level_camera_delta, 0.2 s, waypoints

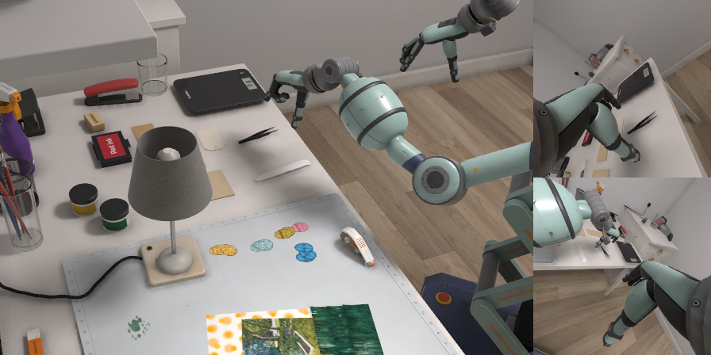R 403 764 1345, 0 100 0, -92 0 38, 96, tips 15 -12 123, 21 106 124, 4 106 125, -13 107 122. L 71 878 1340, -31 95 2, 62 22 -75, 60, tips 16 5 124, 15 -96 126, 6 -43 74, -10 -40 66. Camera 984, 3 63 78, 100 -4 0

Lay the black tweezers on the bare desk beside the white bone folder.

R500500500500500500500 L499500500500500499511t499508499i500490499m500500500r500500499
